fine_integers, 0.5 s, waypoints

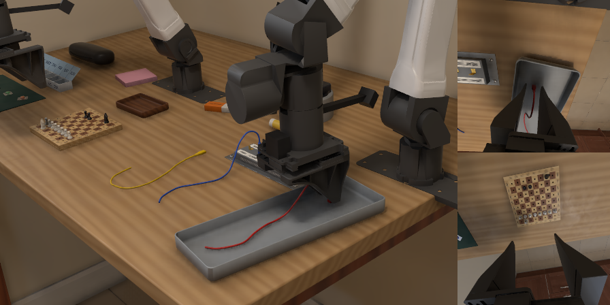R 398 -296 117, -1 4 -100, -3 100 4, 75. L 216 262 22, -1 0 -100, 14 99 0, 27. Camera 820 838 481, -54 -72 -42, -78 63 -7
39809,-29646,11724,448,-31293,-637,7500,21574,26207,2193,-2140,-31234,-15,2679

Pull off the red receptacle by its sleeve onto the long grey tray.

39807,-29642,11724,450,-31293,-637,7500,21479,26218,4371,-2131,-31145,-36,4236
